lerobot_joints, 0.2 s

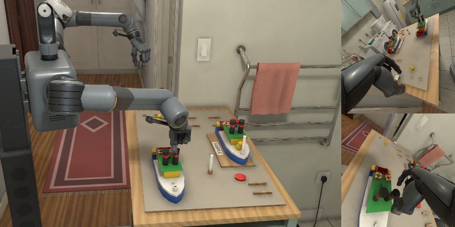R joints 72 121 -80 129 129 -43 -43, 439 -355 1020, 1 0 -100, 63 77 1, 18, tips 17 22 107, 26 70 109, 6 44 75, -13 41 67. L joints 114 106 -103 116 132 -61 -36, 499 296 1131, -2 0 -100, -50 87 1, 19, tips 16 -22 124, 26 -71 125, 6 -44 75, -13 -40 66. Torso joints 664. Base. Camera -42 -1426 1711, 35 84 -42, 93 -37 4
{"right_j1.pos": 72.4, "right_j2.pos": 121.3, "right_j3.pos": -80.5, "right_j4.pos": 128.9, "right_j5.pos": 129.5, "right_j6.pos": -43.1, "right_j7.pos": -42.6, "right_grip.pos": 19, "right_thumb_x.pos": 17.4, "right_thumb_y.pos": 22.2, "right_thumb_z.pos": 107.3, "right_index_x.pos": 26.1, "right_index_y.pos": 69.8, "right_index_z.pos": 109.2, "right_middle_x.pos": 5.6, "right_middle_y.pos": 43.7, "right_middle_z.pos": 74.7, "right_ring_x.pos": -13.1, "right_ring_y.pos": 40.6, "right_ring_z.pos": 66.7, "left_j1.pos": 113.8, "left_j2.pos": 105.7, "left_j3.pos": -102.6, "left_j4.pos": 115.9, "left_j5.pos": 131.6, "left_j6.pos": -61.0, "left_j7.pos": -35.6, "left_grip.pos": 20, "left_thumb_x.pos": 16.4, "left_thumb_y.pos": -21.5, "left_thumb_z.pos": 123.5, "left_index_x.pos": 25.7, "left_index_y.pos": -71.1, "left_index_z.pos": 125.2, "left_middle_x.pos": 5.6, "left_middle_y.pos": -43.7, "left_middle_z.pos": 74.7, "left_ring_x.pos": -13.1, "left_ring_y.pos": -40.5, "left_ring_z.pos": 66.4, "t1.pos": 663.8, "forward.pos": 0.0, "left.pos": 0.0, "turn_left.pos": 0.0}

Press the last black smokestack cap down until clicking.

{"right_j1.pos": 72.4, "right_j2.pos": 119.1, "right_j3.pos": -79.0, "right_j4.pos": 128.6, "right_j5.pos": 127.5, "right_j6.pos": -43.6, "right_j7.pos": -38.8, "right_grip.pos": 19, "right_thumb_x.pos": 17.5, "right_thumb_y.pos": 22.2, "right_thumb_z.pos": 107.2, "right_index_x.pos": 26.1, "right_index_y.pos": 69.4, "right_index_z.pos": 109.1, "right_middle_x.pos": 5.6, "right_middle_y.pos": 43.7, "right_middle_z.pos": 74.8, "right_ring_x.pos": -13.3, "right_ring_y.pos": 40.8, "right_ring_z.pos": 66.1, "left_j1.pos": 113.8, "left_j2.pos": 105.6, "left_j3.pos": -102.6, "left_j4.pos": 115.8, "left_j5.pos": 131.7, "left_j6.pos": -60.9, "left_j7.pos": -35.6, "left_grip.pos": 20, "left_thumb_x.pos": 16.2, "left_thumb_y.pos": -20.8, "left_thumb_z.pos": 123.8, "left_index_x.pos": 25.4, "left_index_y.pos": -71.2, "left_index_z.pos": 125.2, "left_middle_x.pos": 5.6, "left_middle_y.pos": -43.8, "left_middle_z.pos": 75.2, "left_ring_x.pos": -13.2, "left_ring_y.pos": -40.5, "left_ring_z.pos": 66.5, "t1.pos": 663.7, "forward.pos": 0.0, "left.pos": 0.0, "turn_left.pos": 0.0}
